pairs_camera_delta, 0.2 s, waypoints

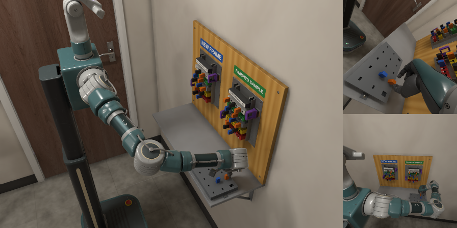R 236 243 1300, 27 69 67, -40 -55 73, 10, tips 16 29 124, 15 65 126, 6 43 74, -10 40 66, -21 38 59. Base. Camera 1974, -3 -79 -62

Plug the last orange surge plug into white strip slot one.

position x=+0 y=+6 z=+5 rotation rx=+0.2 ry=+0.0 rz=+0.7 grip=-1 thumb thumb_x=+0 thumb_y=-1 thumb_z=+0 index index_x=+0 index_y=+0 index_z=+0 middle middle_x=+0 middle_y=+0 middle_z=+0 ring ring_x=+0 ring_y=+0 ring_z=+0 little little_x=+0 little_y=+0 little_z=+0 | base forward=+0 left=+0 turn_left=+0.0
